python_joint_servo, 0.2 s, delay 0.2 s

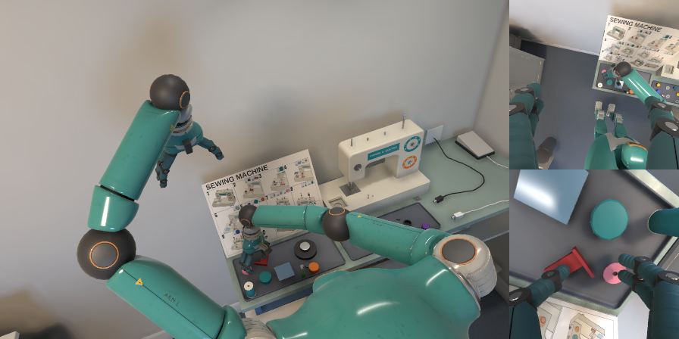R joints 88 -5 -69 31 78 -77 -69, 502 136 33, -5 9 -99, -50 86 10, 62, tips 0 -40 145, 12 39 146, -12 39 146. L joints 150 70 -91 83 -62 110 -36, 422 230 602, 27 6 -96, 14 -99 -2, 126, tips 0 75 145, 12 -74 147, -12 -74 147. Torso joints 473. Base. Camera -270 200 1136, 75 -13 -65, -31 -94 -17
right.servo_j([1.544, -0.083, -1.203, 0.533, 1.368, -1.352, -1.203])
right.gripper.move(0.062)
right.move_thumb(0.000, -0.040, 0.145)
right.move_index(0.012, 0.039, 0.146)
right.move_middle(-0.012, 0.039, 0.146)
left.servo_j([2.622, 1.216, -1.586, 1.440, -1.078, 1.925, -0.634])
left.gripper.move(0.126)
left.move_thumb(0.000, 0.075, 0.145)
left.move_index(0.012, -0.074, 0.147)
left.move_middle(-0.012, -0.074, 0.147)
torso.move(0.473)
base.move(0.000, 0.000, 0.000)

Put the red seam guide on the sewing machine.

right.servo_j([1.534, -0.058, -1.207, 0.581, 1.362, -1.355, -1.180])
right.move_thumb(0.000, -0.040, 0.146)
left.servo_j([2.622, 1.215, -1.586, 1.439, -1.079, 1.925, -0.634])
